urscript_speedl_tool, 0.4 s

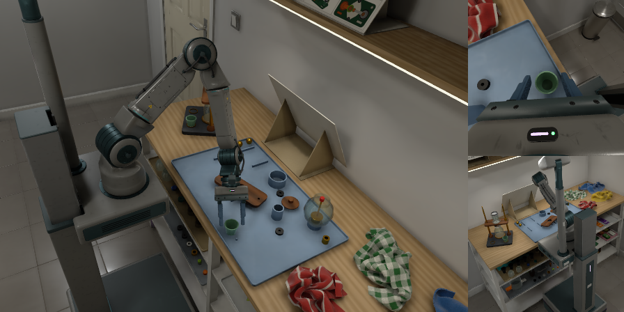R 57 965 840, 8 74 -67, -99 -1 -12, 62. Base. Camera 1024, 4 63 78, 100 -7 0

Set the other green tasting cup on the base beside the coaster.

speedl(in_tool([-0.016, 0.003, 0.017, 0.00, 0.00, 0.00]), a=5)
rq_move(111)
set_base([0.000, 0.000, 0.000])
